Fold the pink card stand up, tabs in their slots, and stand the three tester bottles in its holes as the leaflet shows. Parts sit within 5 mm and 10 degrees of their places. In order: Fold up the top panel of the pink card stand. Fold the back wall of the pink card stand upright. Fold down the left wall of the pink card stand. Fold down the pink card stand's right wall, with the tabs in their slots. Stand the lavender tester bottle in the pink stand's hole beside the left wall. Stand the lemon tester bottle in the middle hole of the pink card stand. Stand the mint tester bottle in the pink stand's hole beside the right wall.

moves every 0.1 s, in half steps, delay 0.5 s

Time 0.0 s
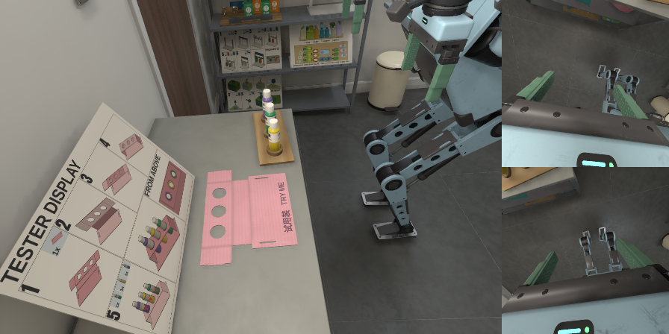C545 R564585469501600500498500600110e553565536 L576581376500600501499499600110e643549345

hold
B500501500
B502503500
B503507500
B505511500
B506514500
B508517500
B509520500
B511523499
B512526499
B513528500
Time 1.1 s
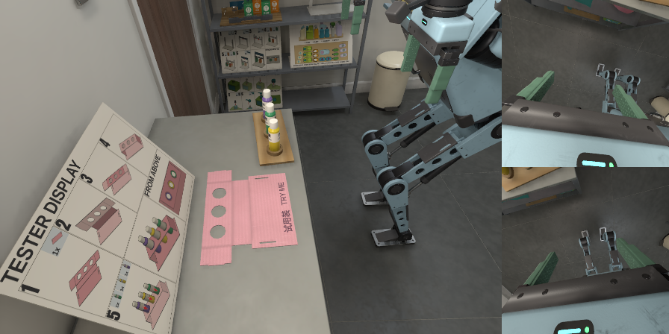C545 R563585466500600499498501600110e552565534 L575581374500600500499500600110e641549342

B514531500
B515533500
B515534499
B516536499
B517537500
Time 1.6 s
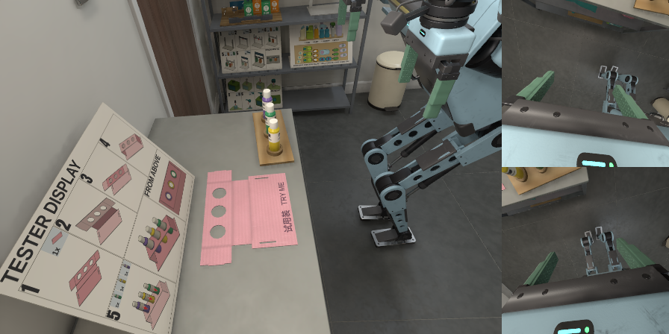C545 R558585455500600500499500600110e547565522 L569581363500600500499500600110e636549331

B518538500
B518539500
B518539499
B518539499
B518539500
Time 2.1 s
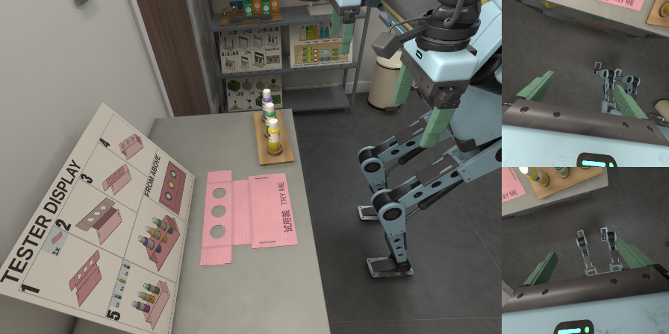C545 R550585437500600500499500600110e539565504 L561581345500600501499499600110e628549313

B517539500
B517538500
B517536499
B516534499
B515533499
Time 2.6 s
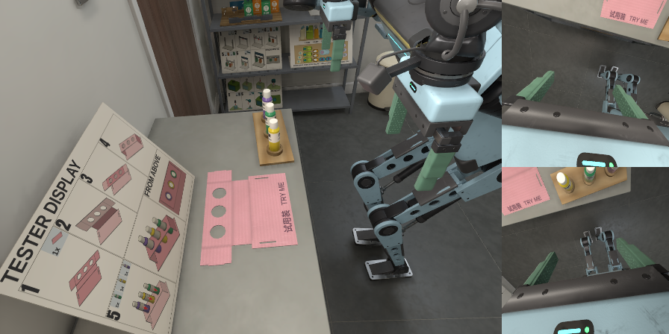C545 R540585416500600500499500600110e529565483 L551581323500600501499499600110e618549292

B514531500
B513528500
B512526500
B510523500
B509520500
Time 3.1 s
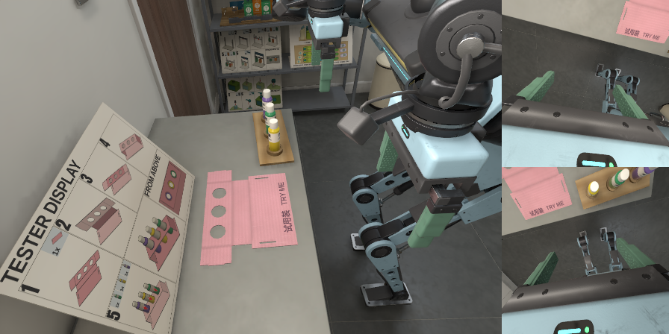C545 R531585396501600500499500600110e520565463 L542581303501600501499499600110e609549271

B508518500
B507515500
B505511500
B503507500
hold
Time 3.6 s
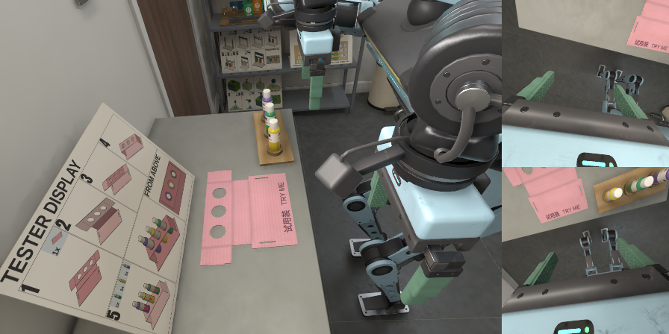C545 R524585381501600500499500600110e514565448 L535581288501600501499499600110e602549256

hold
hold
hold
hold
R494516499500500504460e500494512 L480518514500514500472
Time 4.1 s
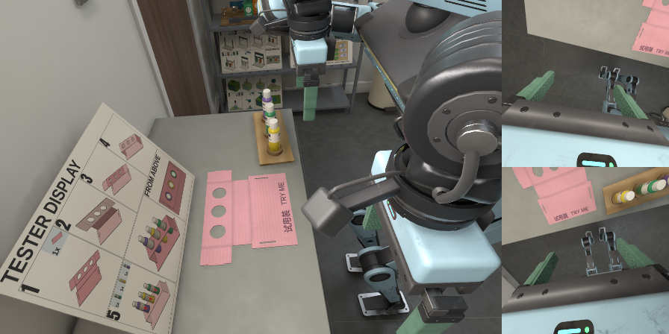C545 R521585373501600500499500600110e510565441 L532581281501600501499499600110e599549249

R489534499500498509460e502486517 L459536532500530500500
R484548500500498512460e503480527 L443552544500540500500
R479556500500498512460e504478530 L434558548500546500500
R479562500499498513460e506474526 L432562551500550500500
R478564499498498515460e505480519 L430562550502550501500
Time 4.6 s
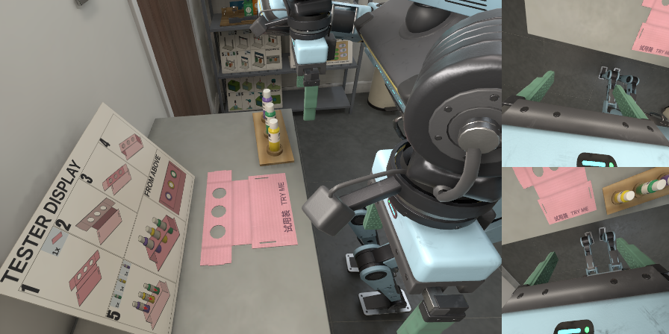C545 R521585373501600500499500600110e510565441 L532581281500600501499499600110e599549249

R478564499498498515460e501496510 L430562550502550501500
R479564497498498515460e495516504 L430562550501550503500
R480566498500498516464e493524501 L429562552501550503500
R480566498500498516500e494522499 L428562551501550503500
R481564496499498513500 L428564551499550502500
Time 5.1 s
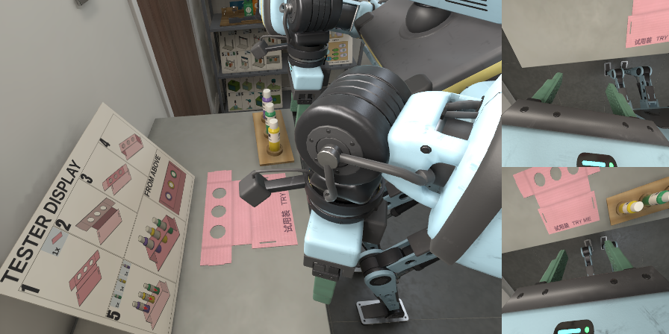C545 R517599373490600500497500600065e511560447 L517595292501600500536500593082e583542253

R481564496499498513500 L431564549499548502500
R483566497499498513500e491544495 L431568549502548501500e416534540
R485564498499498513500 L432570547502546501500e418560527
R485562498500498512500 L433572545499546502500e423576523
R485558498499498511500 L436570544499544502500e430578527
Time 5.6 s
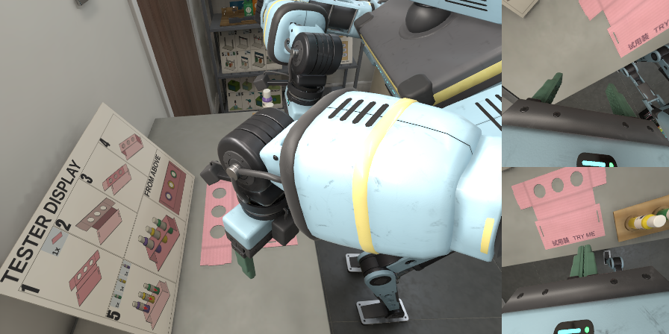C545 R511616372476597499496500600000e510563448 L497612306501600500574499567082e559538263

R489552499500498509500 L443564539501538503500e443570528
R491540500501498507500 L452552533501532503500e457562524
R496522500500500504500 L472528517501518503500e477538512
L491508504e495512502
Le501500498
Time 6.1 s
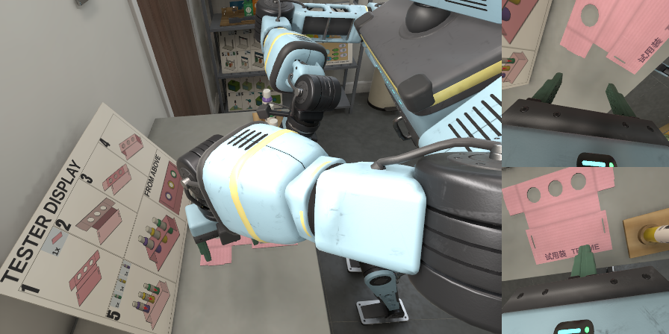C545 R507634371464593498494500600000e509572446 L479630319501600500596499529082e536550273

L502500501500500500500
hold
hold
hold
L495524509e490520506
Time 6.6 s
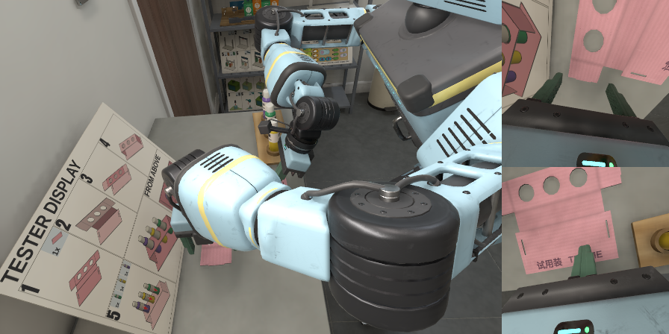C545 R505643371459591498494500600000e508577445 L470641326500600500600500507082e526562278

L491548516500502500500e481544510
L494550510e484540507
L496536503e491526504
L500522500
L500514500
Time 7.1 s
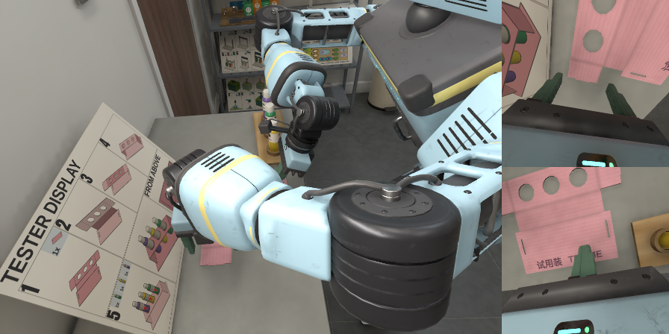C545 R505642371459591498494500600000e508577445 L470642326500600500600500507082e526562278

L500508500
hold
hold
L500506500499500502495
hold
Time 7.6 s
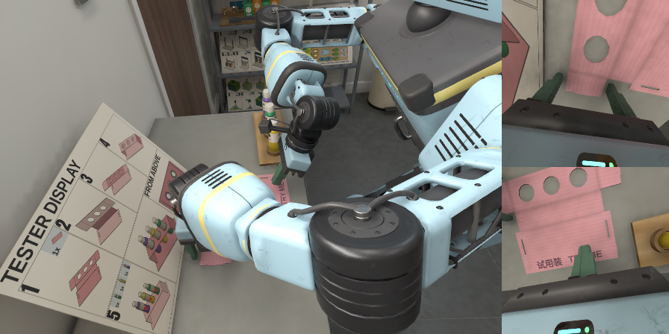C545 R505642371459591498494500600000e508576445 L468652328500600500600500506082e523570279

L498508499499500502495
hold
L498508499499500502495
hold
L498508499499500502495
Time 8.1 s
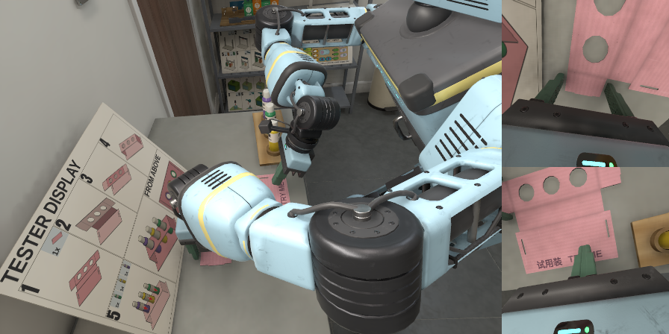C545 R505642371459591498494500600000e508576445 L469652328501600500600499506077e523570279

hold
hold
hold
L498498499499500518500
L500488500499500534500
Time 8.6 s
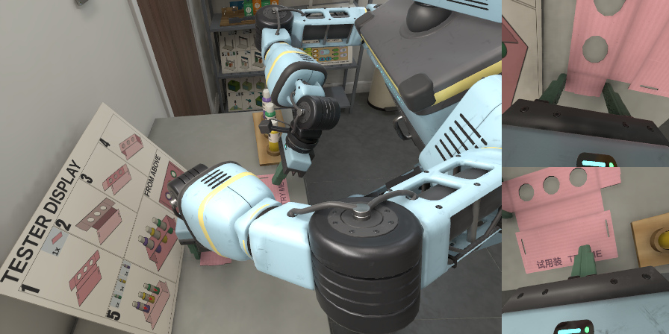C545 R505642371459591498494500600000e508576445 L469652328501600500600499506069e523570279

L502484501498500540500
L502484501499500538500
L503484502500500537500
L505484503500500537500
L507486504500502537500
L508486502499502538500
L508488502499500538500e515520478
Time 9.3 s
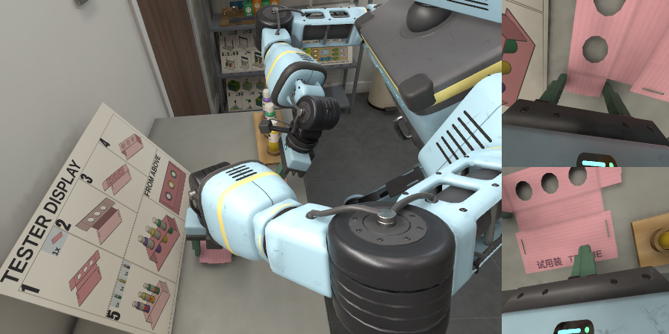C545 R505642371459591498494500600000e508577445 L469650328481598498598519506068e527567275

L508488502499500538500e512530479
L506488501499500538500
L506486501498500536495
L506492501499500522500
L502498501500500509495
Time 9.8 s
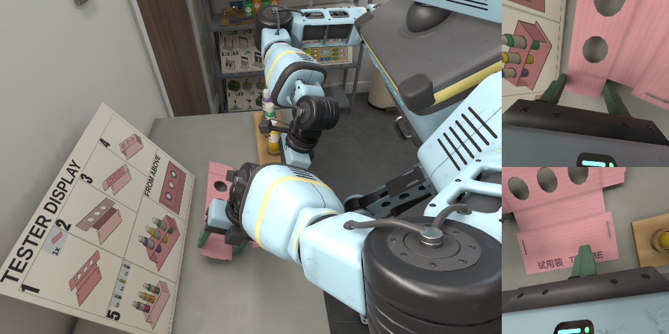C545 R505642371459591498494500600000e508576445 L470645328449586497586551505068e533565268

hold
hold
L496502500499500481500
L491504500499500461527
L488502500501502450500e495474513
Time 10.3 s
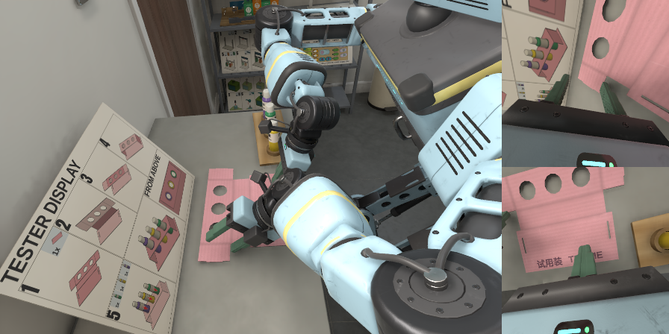C545 R505643371459591498494500600000e508576445 L472642328425566495566575504059e535572265

L488502500501502445500e491504508
L488500500501500441500e480520514
L487498502501500436500e465520533
L492500502501502436500e457514547
L494496503503502446500
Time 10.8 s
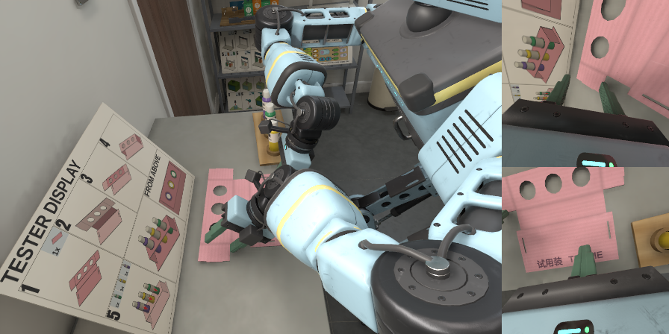C545 R505642371459591498494500600000e508576445 L471643328434575495575566504057e534568266

L496496503501502466500
L500500500499502486500
L500498500
L500500500500500500500
hold
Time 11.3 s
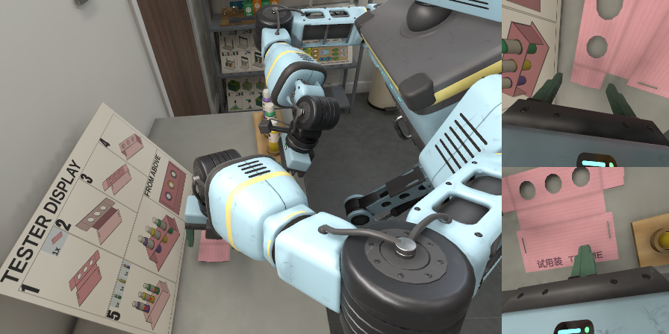C545 R505642371459591498494500600000e508576445 L468643329484599499599516504082e527570273

hold
L500504500
L501522498
L501540498500498500500
L501544498
L500536500
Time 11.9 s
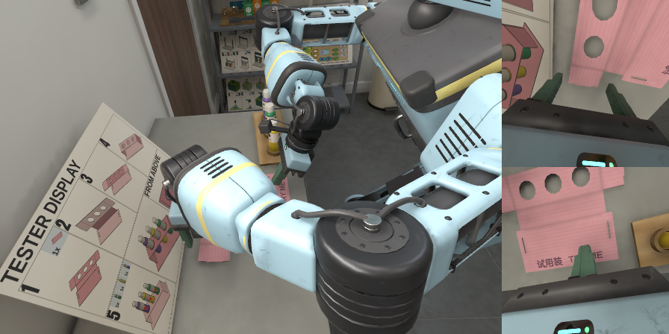C545 R505643371459591498494500600000e508576445 L468642330500600500600500503082e524571278

L500524500
L500514500
hold
hold
L500508500500500500495
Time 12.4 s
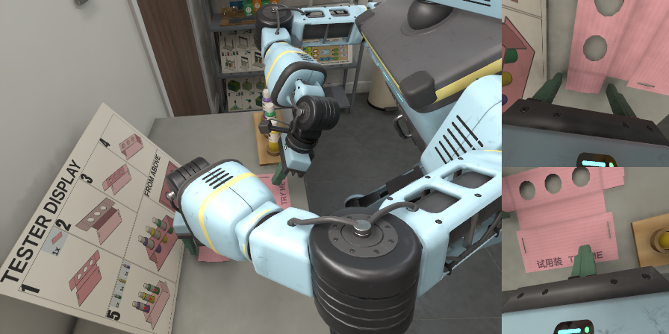C545 R505643371459591498494500600000e508576445 L468650329500600500600500504082e523574278

hold
L498508499501500503495
hold
L501508498499500502495
hold
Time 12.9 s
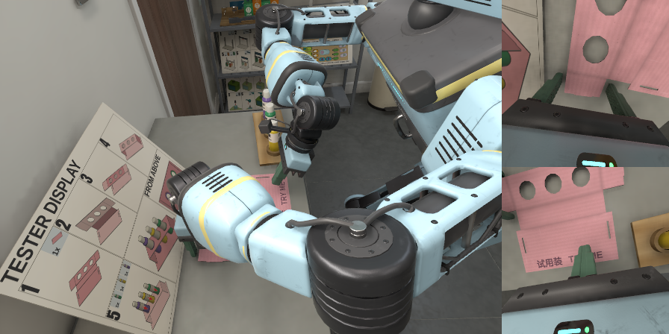C545 R505642371459591498494500600000e508576445 L468652330501600500600499503081e522575279

L497508498499500502495
hold
hold
hold
L499498497500500516500
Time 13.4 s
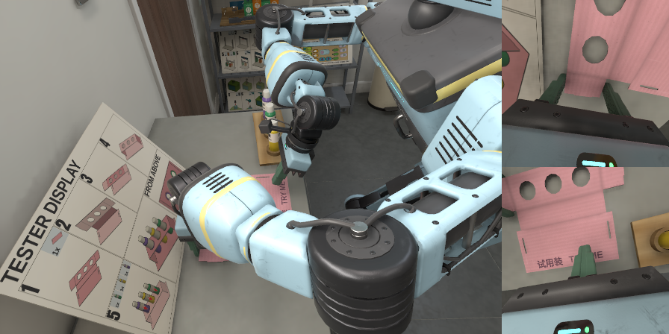C545 R505642371459591498494500600000e508576445 L468652330501600500600499503068e523575279

L501490498498500531500
L503486499498500536500
L503486499499500534500
L503486502501500535500e524498470
L505486503501500535500e523504472
L505486503500502532500
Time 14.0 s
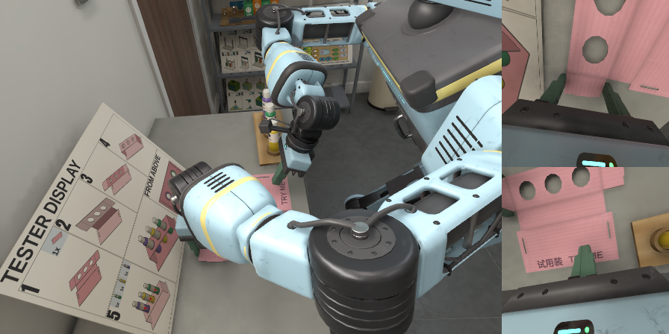C545 R505643371459591498494500600000e508576445 L468651330497600500600503503068e524574277

L505486503500502532500
L506488501499500534500
L508488502501500535500
L508488502501500535500
L508488502499500534500
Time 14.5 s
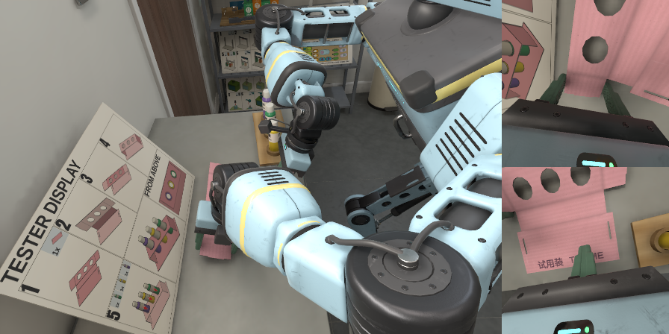C545 R505642371459591498494500600000e508576445 L469648329465594498593535503068e530572269

L507490499499500534500
L507490499500500532500
L506492501500500528500e501512498
L503494502499500518514e496500503
L502496501500500509507
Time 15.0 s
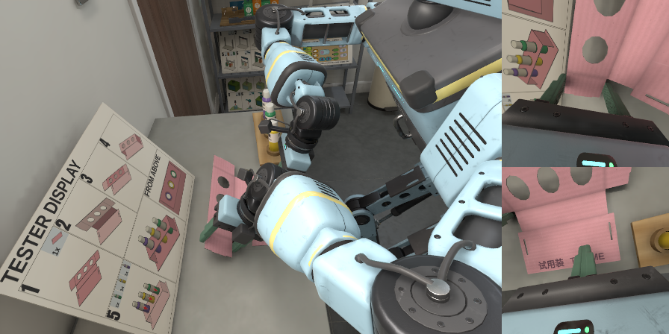C545 R505642371459591498494500600000e508576445 L471644330437578498578563503068e535574264

hold
hold
L500498500501498498500
L503484502511482492500
L503470502523462483500
